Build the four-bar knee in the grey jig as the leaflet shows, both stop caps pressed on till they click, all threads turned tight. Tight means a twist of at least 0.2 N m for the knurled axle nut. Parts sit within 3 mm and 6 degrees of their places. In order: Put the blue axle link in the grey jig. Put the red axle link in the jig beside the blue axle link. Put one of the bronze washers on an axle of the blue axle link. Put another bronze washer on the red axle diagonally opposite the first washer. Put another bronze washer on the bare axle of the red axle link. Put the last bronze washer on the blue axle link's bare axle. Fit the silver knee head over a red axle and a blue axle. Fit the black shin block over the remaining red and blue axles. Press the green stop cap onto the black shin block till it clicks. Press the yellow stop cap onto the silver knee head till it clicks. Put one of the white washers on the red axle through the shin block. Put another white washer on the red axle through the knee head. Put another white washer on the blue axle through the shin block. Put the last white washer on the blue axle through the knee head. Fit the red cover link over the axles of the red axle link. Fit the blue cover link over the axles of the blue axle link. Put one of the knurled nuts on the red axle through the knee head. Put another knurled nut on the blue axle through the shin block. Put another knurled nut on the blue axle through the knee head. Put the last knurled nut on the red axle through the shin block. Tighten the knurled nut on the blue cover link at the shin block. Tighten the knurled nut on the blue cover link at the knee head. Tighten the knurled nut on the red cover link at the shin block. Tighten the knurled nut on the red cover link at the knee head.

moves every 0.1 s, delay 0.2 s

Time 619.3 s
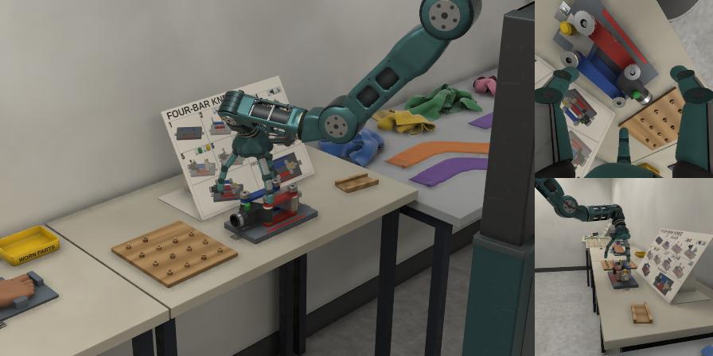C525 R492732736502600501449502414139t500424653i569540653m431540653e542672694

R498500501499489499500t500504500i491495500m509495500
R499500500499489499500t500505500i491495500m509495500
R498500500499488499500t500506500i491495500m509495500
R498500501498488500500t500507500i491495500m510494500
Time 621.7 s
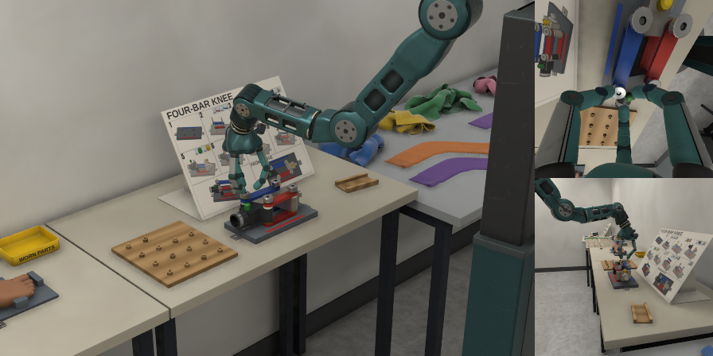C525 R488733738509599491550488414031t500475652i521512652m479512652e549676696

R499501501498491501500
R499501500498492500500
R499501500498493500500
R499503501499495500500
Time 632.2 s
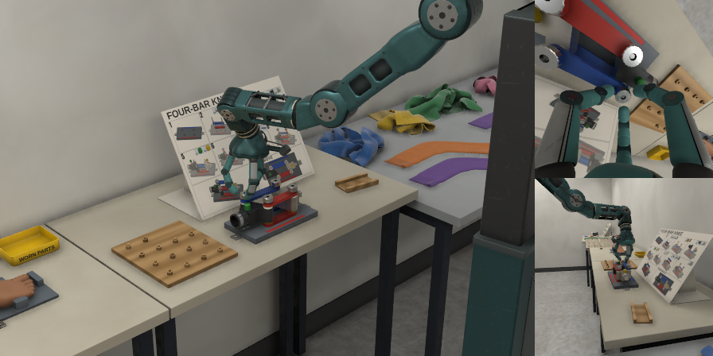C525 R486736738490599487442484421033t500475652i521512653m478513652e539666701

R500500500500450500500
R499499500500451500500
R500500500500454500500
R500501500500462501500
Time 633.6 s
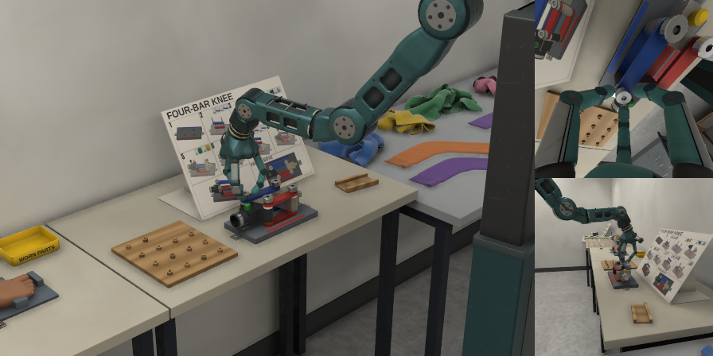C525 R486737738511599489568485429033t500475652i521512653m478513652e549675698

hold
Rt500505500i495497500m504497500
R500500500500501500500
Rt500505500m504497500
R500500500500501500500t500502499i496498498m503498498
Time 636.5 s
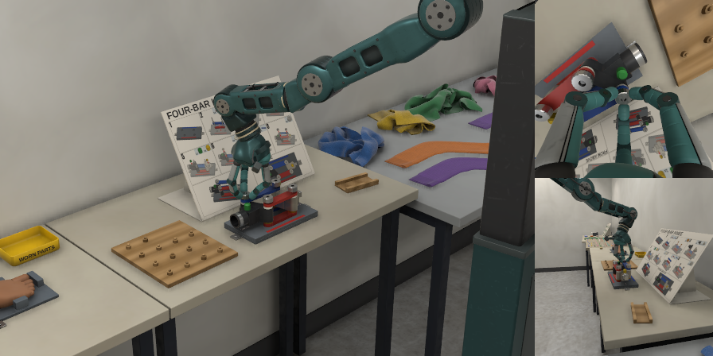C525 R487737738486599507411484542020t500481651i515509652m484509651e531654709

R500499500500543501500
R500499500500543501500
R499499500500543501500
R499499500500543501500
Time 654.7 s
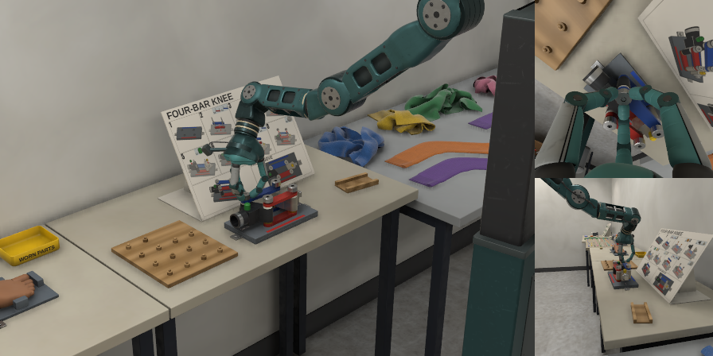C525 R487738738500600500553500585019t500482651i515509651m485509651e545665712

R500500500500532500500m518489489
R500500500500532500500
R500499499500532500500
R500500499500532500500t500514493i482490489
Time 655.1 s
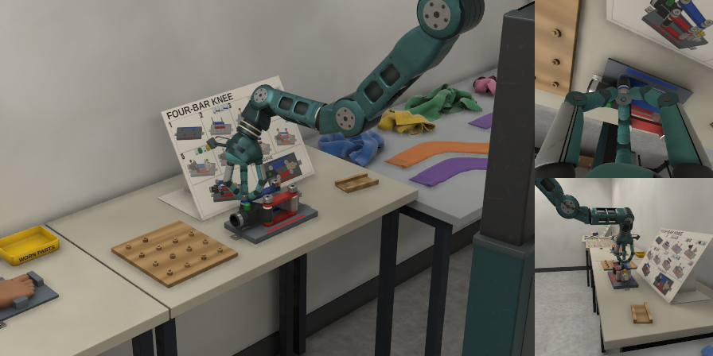C525 R486738738500600500586500551019t500482651i515509651m485509651e552674705

R500500500500532500500
R500500500500532500500m517490490
R500500500500531500500
R500499499500526500500
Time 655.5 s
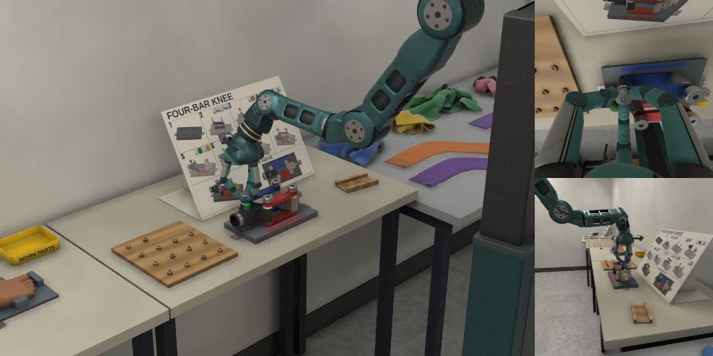C525 R486738738500600500600500507019t500482651i515509651m485509651e556679699

R500499500501520500500
R500499500500512500500
hold
hold
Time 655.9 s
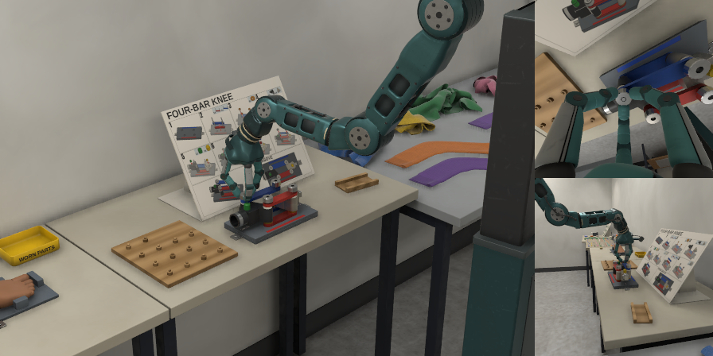C525 R486738738500600500595500470019t500482651i515509651m484509651e558681696

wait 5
Rt500507497i491494495m509494495
R501499500500500500500t500499500i499500500m501500500
Ri501500500m499500500
R500499500500499500500t500499500i501501500m499501500
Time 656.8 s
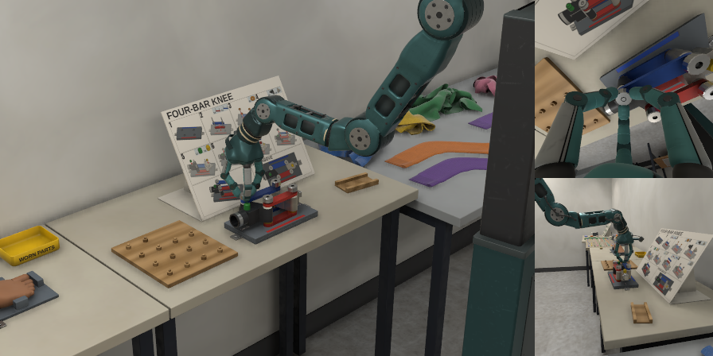C525 R486738738500600500594500467020t500481652i516509652m484509651e558681695

Rt500499500i502501500m499501500
R500499500500498500500t500498500m498501500
R501499499500492500500i502501499m498501499
R501499500500484500500t500498500i502501500m498501500
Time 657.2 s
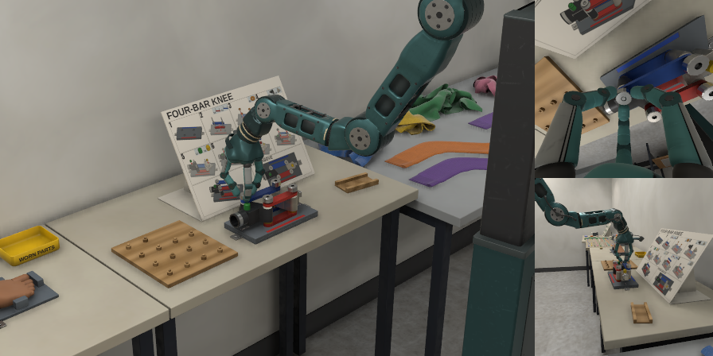C525 R486738738500600500595500468025t500479652i518510652m482510652e558681695

R500499500500474500500t500498500i503502500m498501500
R500500500500464500500i502501501m498501501
R500500500500457500500i502501501
R500500501500453500500t500499500
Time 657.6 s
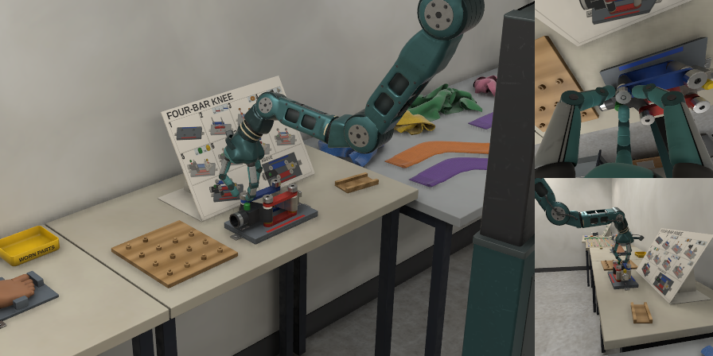C525 R487737738500600500600500497030t500476652i521512652m480512652e557680697

R499499501500451500500
R499499501500452500500
R499499500500455500500
R500500500500459500500
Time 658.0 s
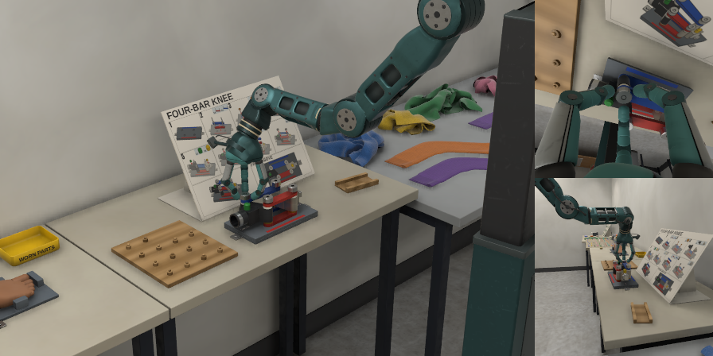C525 R487737738500600500579500561033t500475652i522513653m479512652e552674705

R500500500499466500500
R500501500499475500500
R500501500500487500500
hold
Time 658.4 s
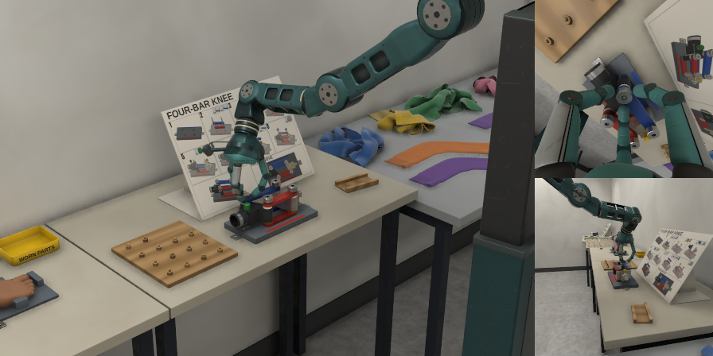C525 R487738738500600500535500594033t500475652i522513653m479512652e542661714

hold
R500500500500500500500
R500500500
Rt500502500i497498500m502499500
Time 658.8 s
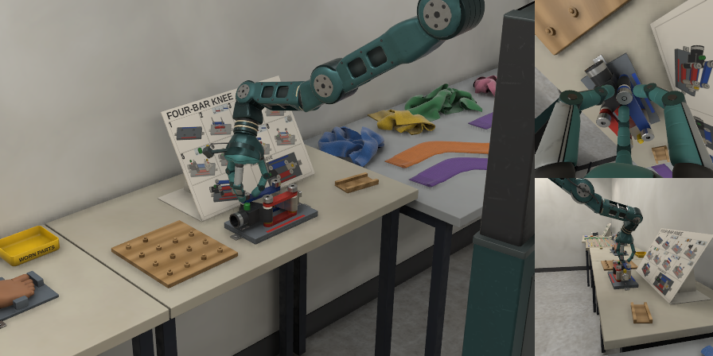C525 R487738738500600500528500596033t500475652i522513653m479512652e539657716

Rt500504500i495497500m504498500
R500501500500501500500
Rt500504501i496498500m504498500
R501501500500501500500t500501500i497498499m503498499
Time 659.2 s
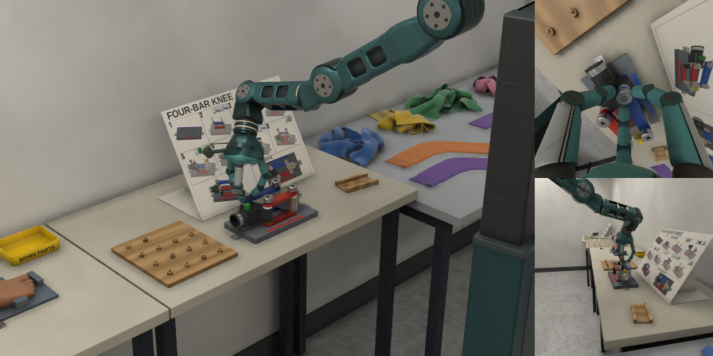C525 R486738738500600500528500596027t500478652i519511653m481511652e539657716

R501501500500501500500t500507496i488493493m511494494
R500501500500502500500t500507496
R500500500
R500499500500502500500t500510495i484491491m514492492
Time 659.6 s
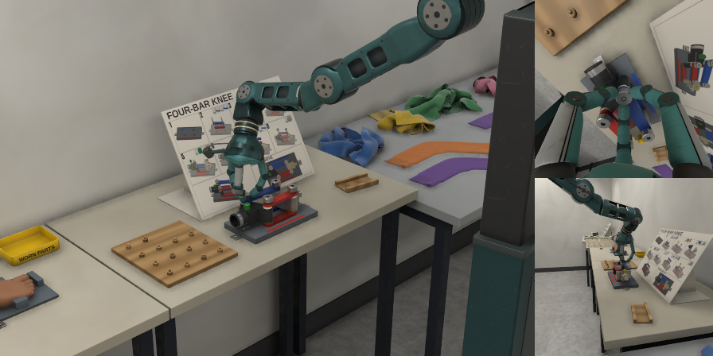C525 R487738738500600500529500596022t500480652i517510652m484509652e540657716

R500499500500507500500t500516492i478487486m521488487
R500499500500513500500t500518491i475485484m524486485
R501499500500517500500t500518491i475485483m524486484
R500499499500516500500
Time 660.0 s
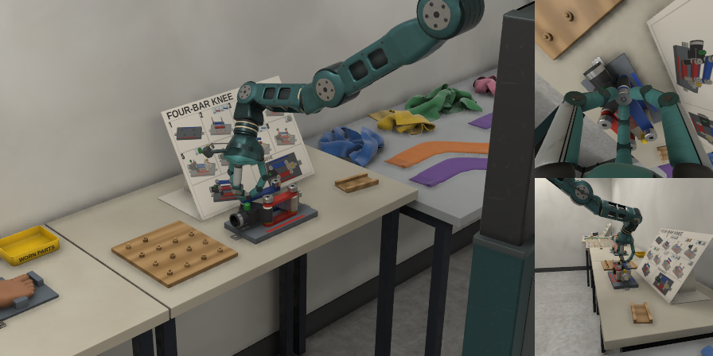C525 R487738738500600500536500593020t500481651i516509651m485509651e541659715

R500499499500510500500m522487485
Ri475485484m521487486
hold
R500499500500501500500
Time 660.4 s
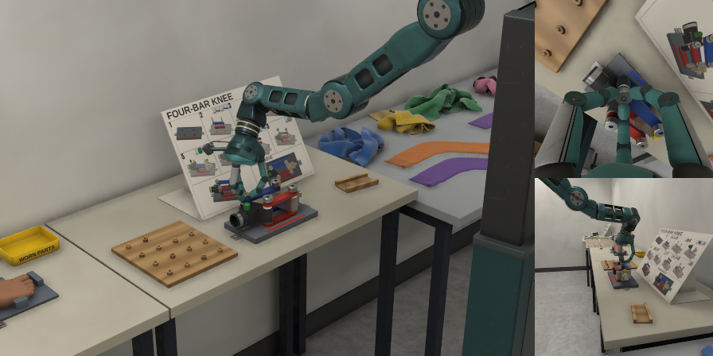C525 R487738738500600500552500585019t500481651i516509651m486508651e545665712

Rt500518491i476485484
Rt500521489i472483481m525485483
Rt500525485i468480475m530483477
R499499500500502500500t500526484i467480473m530482476
R499499500500507500500i467480473
R500499500500513500500i467480474
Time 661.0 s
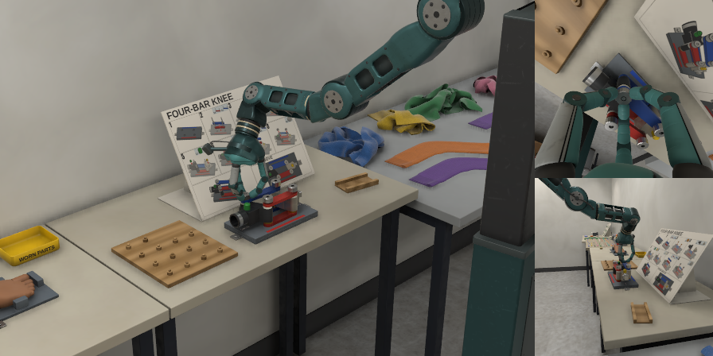C525 R487738738500600500553500585019t500481651i516509651m486508651e545665712

R500499500500515500500
R500499500500515500500
Ri468480474m531482476
R500499499501504500500t500525485i468480474m531482475
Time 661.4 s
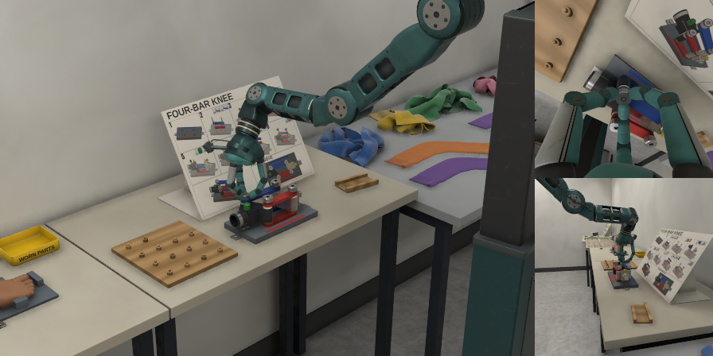C525 R487738738500600500566500575018t500482650i515509651m486508651e547668710

Ri468480474
R500499500500501500500i468480473
Ri468480473
Ri468480473
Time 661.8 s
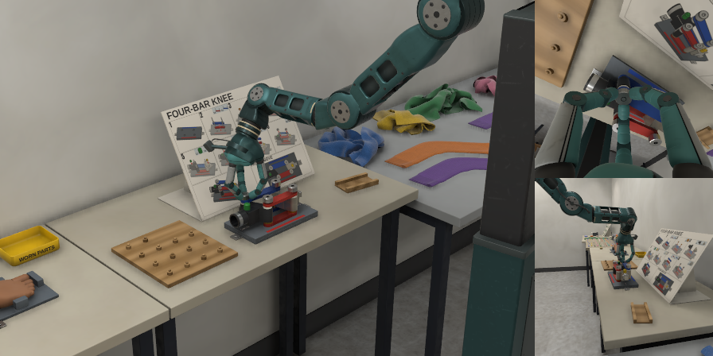C525 R487738738500600501570499571018t500482650i515509651m486508651e549670708

R500499500500502500500i468480474
R500499500500507500500i468479474
R500499500500513500500i468479474
R500499500500516500500i468479474m531481475
R500499500500516500500i468479474m531481475
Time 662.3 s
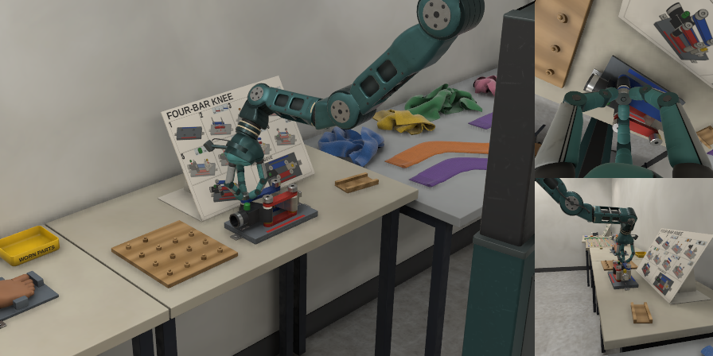C525 R487738738500600500573500569018t500482650i515509651m486508651e549670708

R500499500500510501500i468479474m531481475
Ri468479474m531481475
R500499500500502500500i468479474m531481475
Ri468479474m531481475
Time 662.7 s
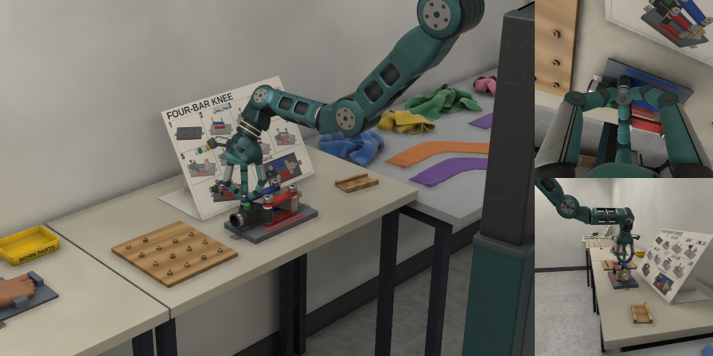C525 R487738738500600500584500554018t500482650i515509651m486508651e552673706

Ri468479474m531481475
R500499500500502500500i468479474m531481475
R500499500500507500500i468479474m531481475
R500499500500513500500i468479474m531481475
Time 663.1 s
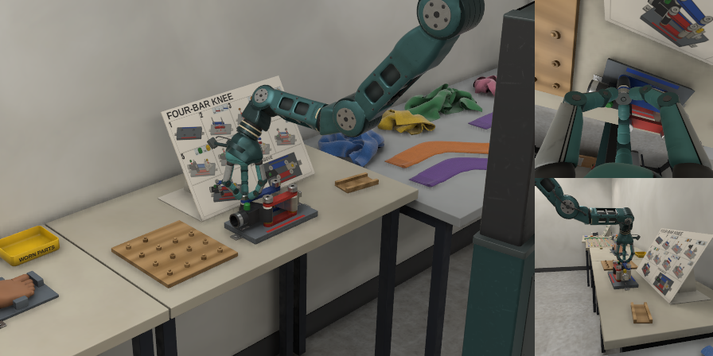C525 R487738738500600500584500554018t500482650i515509651m486508651e552673706

R500499500500517500500i468479474m531481475
R500499500500516500500i468479474m531481475
R500499500501511500500i468479474m531481475
Ri468479474m531481475
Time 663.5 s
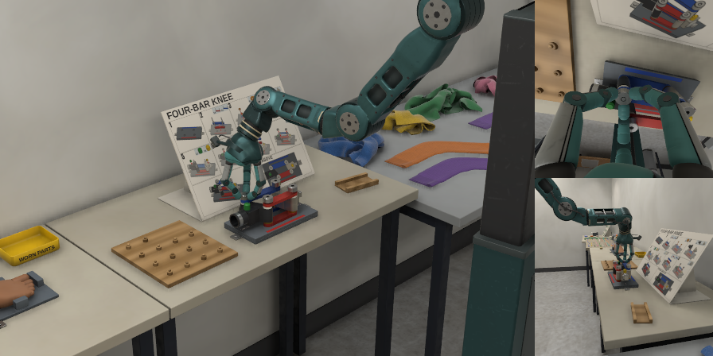C525 R487738738500600500592500539018t500482650i515509651m486508651e553675704

Ri468479474m531481475
Ri468479474m531481475
R500499500500502500500i468479474m531481475
R500499500500508500500i468479474m531481475
R500499500500514500500i468478474m531481475
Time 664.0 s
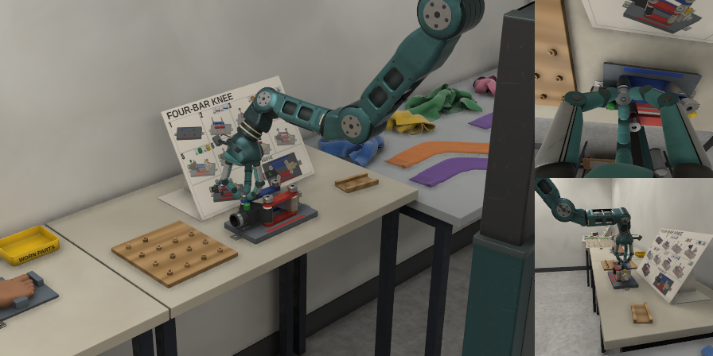C525 R487738738500600500594500534018t500482650i515509651m486508651e554676703

R500499500500517500500i468478474m531481475
R500499500500516500500i468478474m531481475
R500499500500511501500i468478473m531481475
Ri468478473m530481475
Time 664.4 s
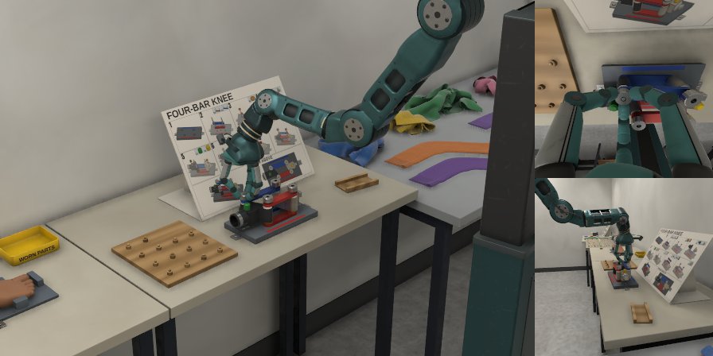C525 R487738738500600500599500517018t500482651i515509651m485508651e556678701

R500499500500502500500i468478473m530481475
Ri468478473m530481475
R500499501500503500500i468478473m530481476
R500499501500508500500i468478473m530481476
R500499501500514500500i468478473m530481476
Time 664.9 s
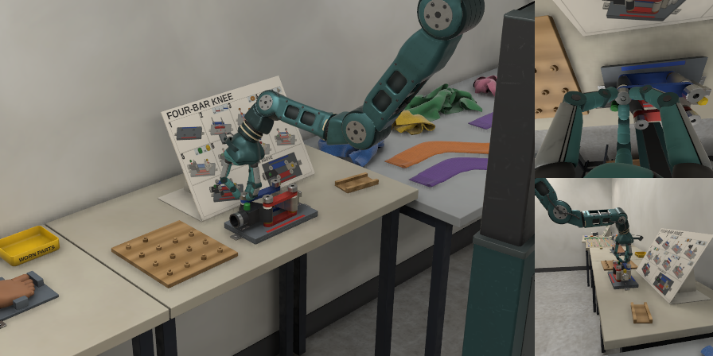C525 R487738738500600500599500512019t500481651i515509651m486508650e556678700

R499499501500516500500i469478474m528482477
R499500501500516500500i469478474m526482478
R499500502501511500500i469477473m526483478
R499499502i469477473m526482478
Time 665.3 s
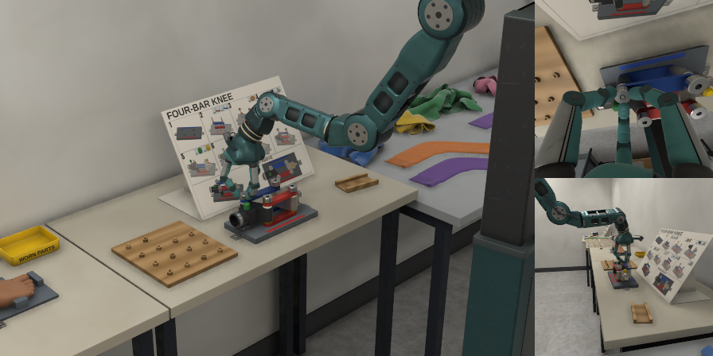C525 R487738738500600500600500498018t500479651i515509651m488507650e557679698

R499500502500502500500t500528484i468476473m526482478
Ri468476473m526482479
Ri468476472m526483479
Rt500521489i474482481m520486485
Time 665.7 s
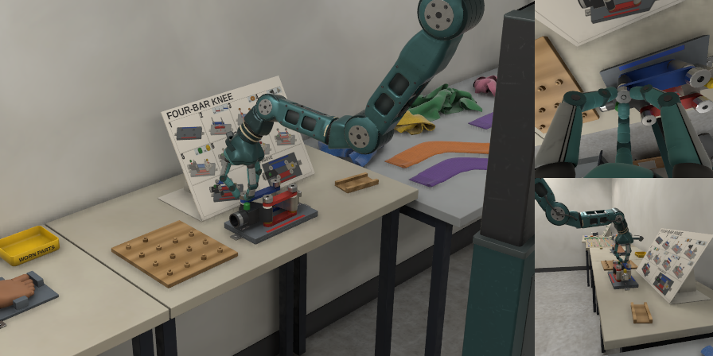C525 R487738738500600500599500489018t500481651i516509651m488507650e558680697

Rt500507497i490493495m507495496
Rt500499500i500500501m499500500
R501500503500500500500t500499500i501500500
R500500502t500498500i501501500m500500499
Rt500498500i502501500m500500499
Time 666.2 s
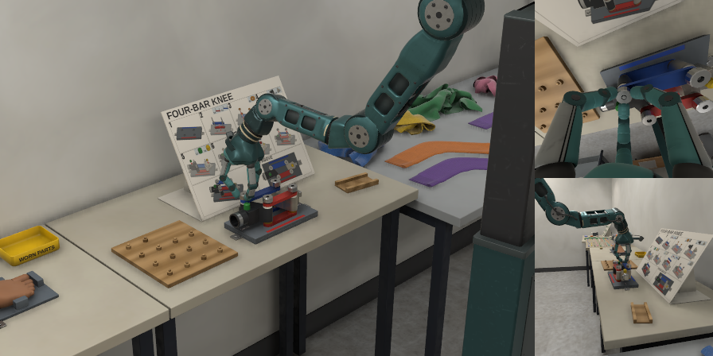C525 R487738738500600500599500489021t500480651i517510652m486508651e557680697

Ri502501500
R500500500500501500500t500500499
R501498500t500501500m502499499
R501493500
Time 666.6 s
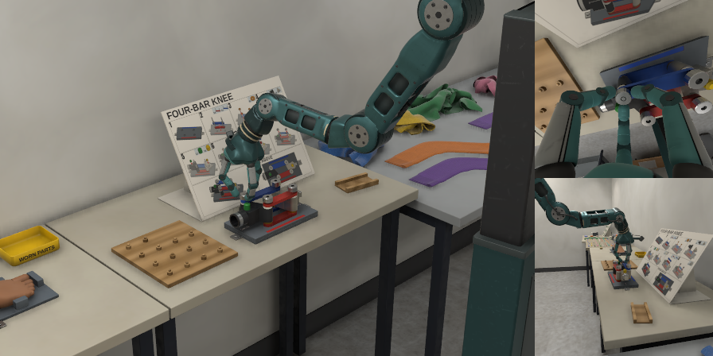C525 R487738738500600500599500489026t500477651i519511652m483510651e557680697

R500489501500499500500t500501500m503498499
R501488502500494500500i501501500m500500499
R503489502501487500500t500498501i502501500m496503501
R504492503502477502500m494503502
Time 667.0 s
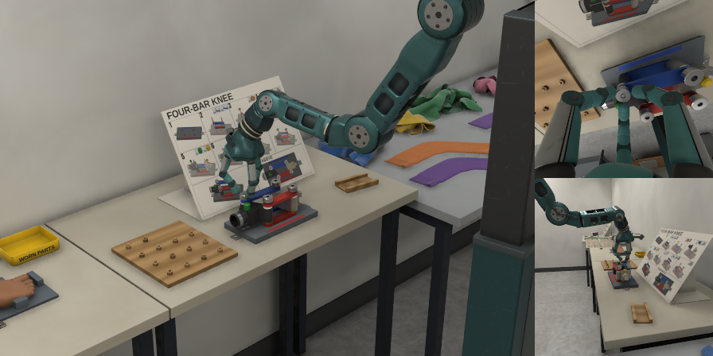C525 R487735738499600500599501488025t500478651i520511652m485509650e558680697

R505496503503468504500t500497501m495503502
R506498503507462507500
R506498503512459510500m498501501
R507499503515457511500
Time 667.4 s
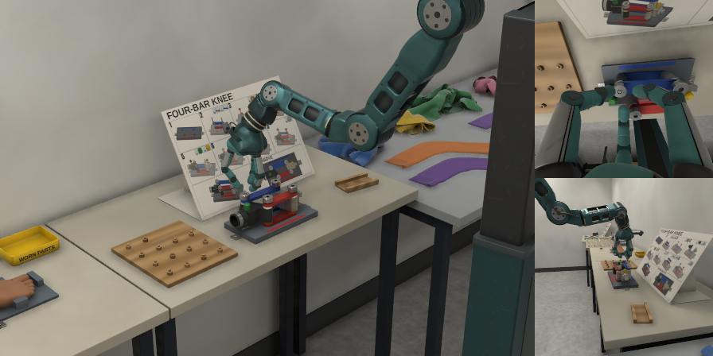C525 R488732740496600503598503520031t500476652i521512652m480511652e558679700

R506498504517457509500
R506498504519457506500
R505498504521458504500
R505499504523458502500
